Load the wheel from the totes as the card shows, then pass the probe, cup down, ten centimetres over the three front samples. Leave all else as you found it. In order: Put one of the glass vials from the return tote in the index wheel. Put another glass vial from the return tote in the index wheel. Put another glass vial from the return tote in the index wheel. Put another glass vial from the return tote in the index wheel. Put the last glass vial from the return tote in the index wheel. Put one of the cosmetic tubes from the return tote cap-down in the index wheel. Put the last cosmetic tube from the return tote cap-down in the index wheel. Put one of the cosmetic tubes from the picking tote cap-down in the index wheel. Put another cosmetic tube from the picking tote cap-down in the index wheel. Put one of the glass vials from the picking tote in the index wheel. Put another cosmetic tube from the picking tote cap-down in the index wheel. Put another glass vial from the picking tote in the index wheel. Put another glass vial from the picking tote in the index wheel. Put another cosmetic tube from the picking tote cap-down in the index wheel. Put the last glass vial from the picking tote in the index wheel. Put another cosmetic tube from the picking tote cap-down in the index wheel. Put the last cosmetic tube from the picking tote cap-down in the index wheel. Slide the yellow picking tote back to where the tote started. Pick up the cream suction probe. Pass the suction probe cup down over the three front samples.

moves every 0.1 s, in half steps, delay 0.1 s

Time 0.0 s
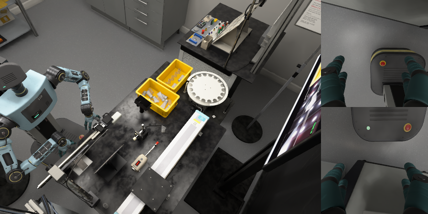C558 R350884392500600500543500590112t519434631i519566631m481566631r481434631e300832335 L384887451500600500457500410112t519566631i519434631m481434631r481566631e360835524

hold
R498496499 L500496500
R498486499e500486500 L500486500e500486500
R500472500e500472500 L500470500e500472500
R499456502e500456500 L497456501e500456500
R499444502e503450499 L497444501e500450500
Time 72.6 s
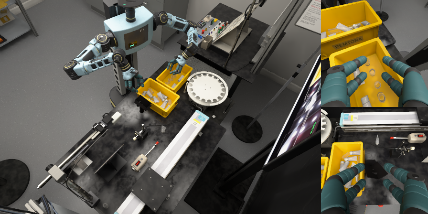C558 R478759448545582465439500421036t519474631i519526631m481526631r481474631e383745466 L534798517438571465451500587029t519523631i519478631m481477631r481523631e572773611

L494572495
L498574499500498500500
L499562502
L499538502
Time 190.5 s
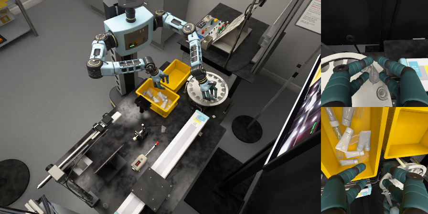C558 R518784474545589498553475581032t519476631i519524631m481524631r481476631e419731459 L601786452557571459438504422006t519513629i519490628m481482631r481517631e560734551

R438526494492566516500
R456518494495548511500
R477510497
hold
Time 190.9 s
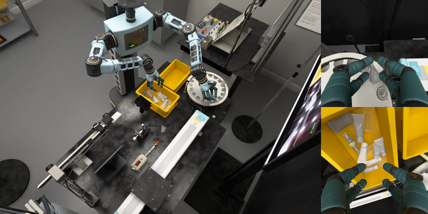C558 R508789472533592480581483557032t519476631i519524631m481524631r481476631e418728459 L601786452557571459438504422006t519513629i519490628m481482631r481517631e560734551

hold
R499500502499500502500
hold
hold
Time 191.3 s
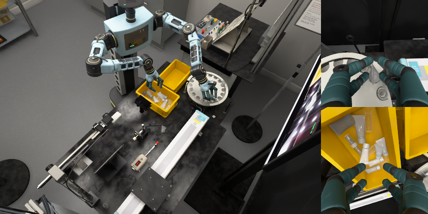C558 R507789472532593480582484555032t519476631i519524631m481524631r481476631e418728459 L601786452557571459438504422006t519513629i519490628m481482631r481517631e560734551

hold
R498498504
R500498504 L500500504
hold
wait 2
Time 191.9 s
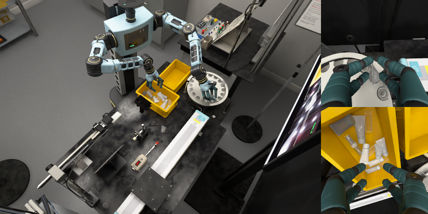C558 R508789472532593479582484555032t519476631i519524631m481524631r481476631e418728460 L601786453557571459438504422006t519513629i519490628m481482631r481517631e561734551

hold
L496500503501500494500
L496506504501500489500
L494516504501500489500
L496528504
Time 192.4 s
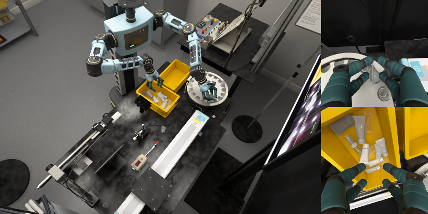C558 R508789472532593479582484555032t519476631i519524631m481524631r481476631e418728460 L601787453560569459438507422006t519513629i519490628m481482631r481517631e560734551

L498536504
L498536504
L499524502
hold
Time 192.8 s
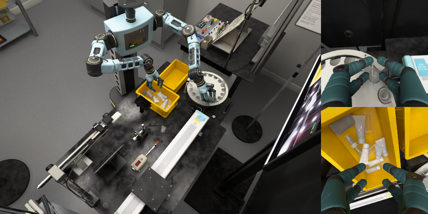C558 R508789472532593479582484555032t519476631i519524631m481524631r481476631e418728460 L601793453561568459439508422006t519513629i519490628m481482631r481517631e560737550

L498502504t500503501i500497501m500505498r500494498
Lt500507501i500491502m500499499r500501499
Lt500510502i500487503m500495500r500506500
Lr500507500
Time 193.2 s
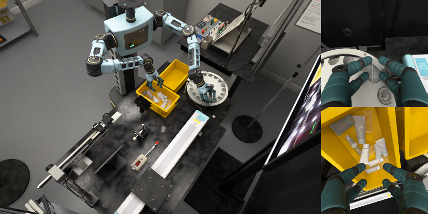C558 R508789472532593479582484555032t519476631i519524631m481524631r481476631e418728459 L601793453561568459438508422018t519519630i519484630m481480630r481518631e560737550

Lm500496501
Lr500503500
Lr500501500
L499494502i500499500
L499472502
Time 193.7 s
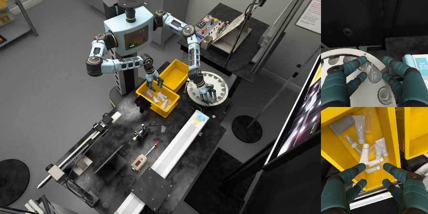C558 R508789472532593479582484555032t519476631i519524631m481524631r481476631e418728459 L601794453561568459438508422029t519523631i519478631m481477631r481524631e560737550

L498446504
L496418512500502500500e505458516
L495406524500506500500e515446532
L492416552499514502500
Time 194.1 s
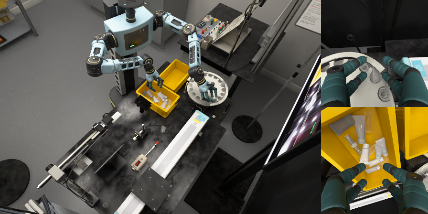C558 R508789472532593479582484555032t519476631i519524631m481524631r481476631e418728459 L600786453561568459438508422030t519523631i519477631m481477631r481524631e561734551

L487436583498524504500
L484458622499534506500
L478472650501542507500e568480682
L473480665501546507500e552500699
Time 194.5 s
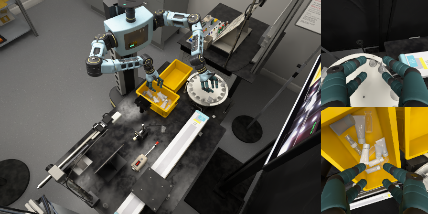C558 R507789472532593480582484555032t519476631i519524631m481524631r481476631e418727459 L598774465555568451429507430030t519523631i519477631m481477631r481524631e570725568

L469484668500548509500e531524701
L467484663500546509500e509548695
L470484653500544509500e490564676
L475488626501538507500
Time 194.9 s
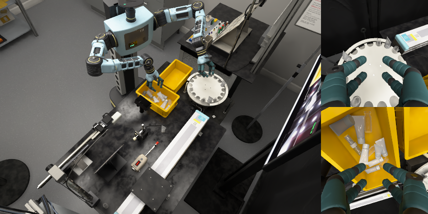C558 R508789473532593480582484555032t519476631i519524631m481524631r481476631e418728459 L593770493537569438412503452030t519523631i519477631m481477631r481524631e577727604

L482492594502530505500
L489496553
L493498523503508504500
hold
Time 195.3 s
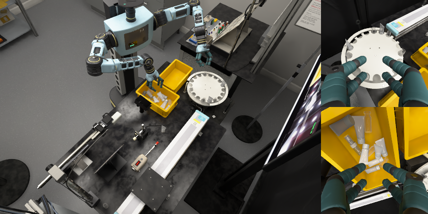C558 R508789473532593479582484555032t519476631i519524631m481524631r481476631e418728459 L590769512522570432405501469030t519523631i519477631m481477631r481524631e573737625

hold
hold
B500501500
B496509500
